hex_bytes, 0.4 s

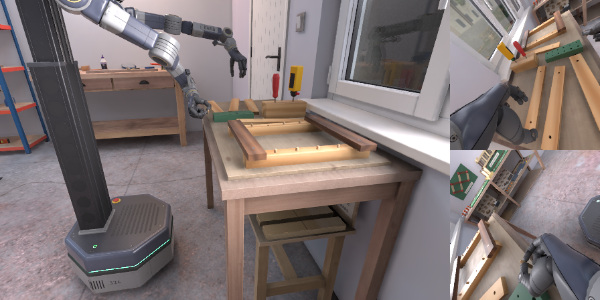R -74 245 1007, 84 29 -45, -54 47 -70, 0, tips 18 37 106, 19 54 108, 6 45 65, -10 42 57, -22 42 52. L 66 127 1409, -1 100 0, -63 0 78, 61, tips 15 -9 125, 23 -84 126, 6 -84 125, -10 -40 66, -22 -39 59. Base. Camera 1065, -1 39 92, 100 2 0

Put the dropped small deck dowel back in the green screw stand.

83A64D7ECA6985956FFFF8008008008008008008008008008008008008008008008008008008008008005D9800800800800800800800800800800800800800800800800800800
